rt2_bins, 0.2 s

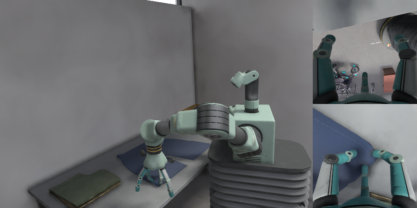R 496 138 796, 0 1 -100, 31 95 1, 45, tips 0 -30 147, 25 15 146, -27 16 147. L 384 402 952, 0 0 -100, 0 -100 0, 142, tips 0 82 147, 71 -41 147, -71 -41 147. Base. Camera 53 1156 1492, 37 -90 -24, -93 -36 -8

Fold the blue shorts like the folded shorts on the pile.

0 127 126 127 128 128 128 191 128 130 128 126 127 128 129 128 128 128 128 128 128 128 128 0 128 128 128 128 128 128 128 128 128 128 128 128
